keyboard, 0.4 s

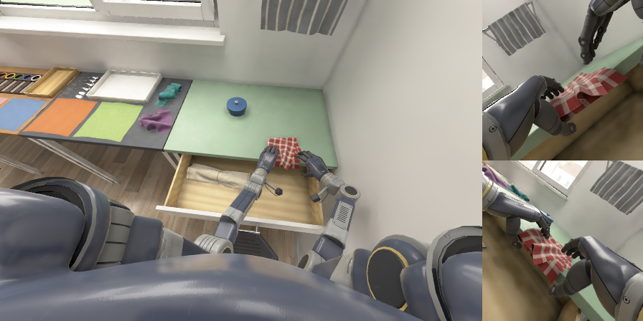R 283 681 363, -25 82 52, -34 -57 74, 79, tips 15 0 125, 21 94 125, 4 94 126, -13 94 122, -27 95 107. L 163 709 419, 32 71 63, -32 71 -63, 73, tips 15 -4 124, 21 -92 126, 4 -92 125, -12 -90 121, -28 -92 108. Base. Head 7 60. Camera 1506, 0 87 50, 100 0 0

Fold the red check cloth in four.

R> x1 L> a2 r4 s4 x33 thumb 1 -21 -1 index 0 13 0 middle 0 9 0 ring 0 7 0 little 0 7 1
